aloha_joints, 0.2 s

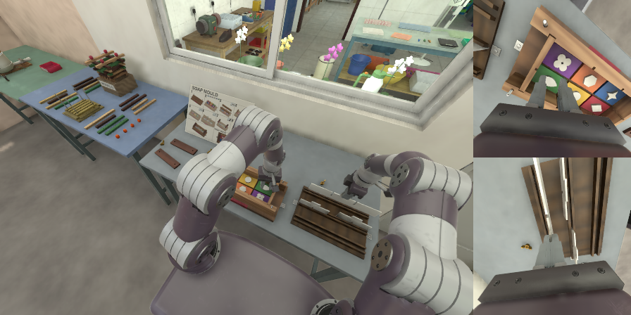R joints 2 44 23 71 0 42 -92, 542 -208 129, 1 0 -100, -100 0 -1, 3. L joints -11 32 37 87 -1 25 34, 443 114 97, -1 1 -100, -38 92 1, 26. Torso joints 824. Base. Camera 11 36 836, 55 30 -78, 47 -88 0
[-0.197, 0.550, 0.637, 1.516, -0.015, 0.444, 0.601, 0.28, 0.040, 0.775, 0.401, 1.232, 0.003, 0.725, -1.611, 0.03, 0.824, 0.000, 0.000, 0.000]

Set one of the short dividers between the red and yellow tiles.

[-0.315, 0.601, 0.589, 1.440, 0.006, 0.515, 0.973, 0.24, 0.065, 0.587, 0.478, 1.426, 0.004, 0.650, -1.636, 0.00, 0.824, 0.000, 0.000, 0.000]
